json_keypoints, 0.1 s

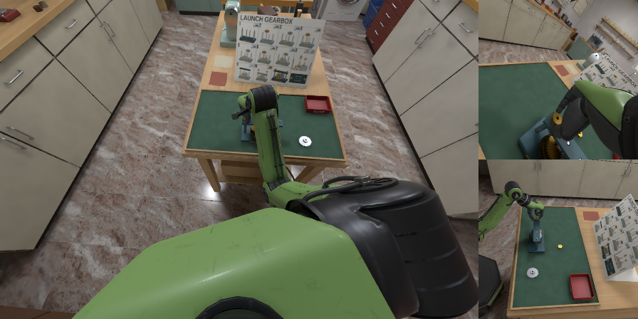R 536 -171 128, 4 -7 -100, 100 4 3, 15, tips 16 26 124, 15 68 125, 7 44 64, -10 42 57. Base. Camera 111 -18 639, 43 -13 -89, -29 -96 0
{"arm": {"points": [531.5, -163.2, 247.9, 518.3, -171.9, 127.6, 553.4, -170.5, 128.8], "thumb": [15.8, 26.0, 124.1], "index": [15.1, 68.1, 125.1], "middle": [6.9, 44.2, 64.4], "ring": [-10.1, 41.5, 56.9]}, "base": [0.0, 0.0, 0.000]}

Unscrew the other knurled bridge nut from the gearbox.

{"arm": {"points": [523.4, -194.1, 246.0, 518.2, -164.9, 128.2, 552.6, -178.4, 129.2], "thumb": [14.8, 24.0, 124.1], "index": [15.1, 68.5, 125.1], "middle": [5.9, 43.2, 71.4], "ring": [-10.1, 40.9, 61.2]}}
